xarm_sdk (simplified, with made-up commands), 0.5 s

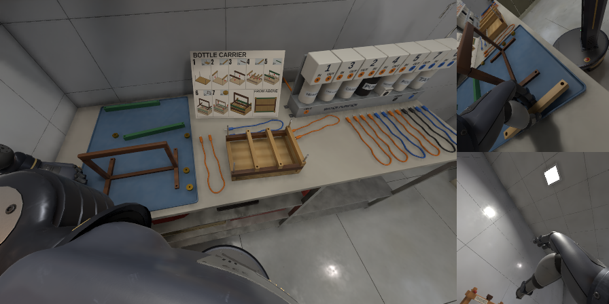R 418 19 908, 98 20 -2, 1 6 100, 96, tips 15 -12 123, 21 106 124, 4 106 125, -13 107 122, -28 104 102. L 114 649 39, -11 16 -98, -55 81 19, 13, tips 16 -32 125, 20 -61 125, 4 -59 126, -12 -56 122, -28 -56 109. Base. Head 25 55. Camera 116 31 643, 52 24 -82, 42 -91 0
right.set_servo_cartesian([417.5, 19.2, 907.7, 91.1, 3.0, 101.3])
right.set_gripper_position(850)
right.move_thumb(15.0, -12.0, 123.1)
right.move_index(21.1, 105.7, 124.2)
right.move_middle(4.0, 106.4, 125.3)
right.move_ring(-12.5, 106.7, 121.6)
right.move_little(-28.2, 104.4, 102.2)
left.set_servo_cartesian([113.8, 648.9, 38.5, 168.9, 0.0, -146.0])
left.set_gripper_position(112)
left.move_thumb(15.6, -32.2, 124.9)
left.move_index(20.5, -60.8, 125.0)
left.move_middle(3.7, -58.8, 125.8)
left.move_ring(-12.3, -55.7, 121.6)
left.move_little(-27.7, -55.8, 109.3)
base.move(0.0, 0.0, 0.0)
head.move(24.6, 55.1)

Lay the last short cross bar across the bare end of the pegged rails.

right.set_servo_cartesian([417.3, 18.2, 907.8, 91.1, 3.0, 101.3])
right.move_index(21.1, 105.6, 124.3)
right.move_ring(-12.6, 106.7, 121.6)
left.set_servo_cartesian([125.7, 638.3, 164.3, 169.4, 0.0, -147.0])
left.set_gripper_position(0)
left.move_thumb(15.7, -39.9, 123.0)
left.move_index(20.4, -57.8, 124.2)
left.move_middle(3.7, -57.2, 125.2)
left.move_ring(-12.8, -53.9, 121.5)
left.move_little(-27.7, -55.8, 109.4)
head.move(24.7, 54.9)
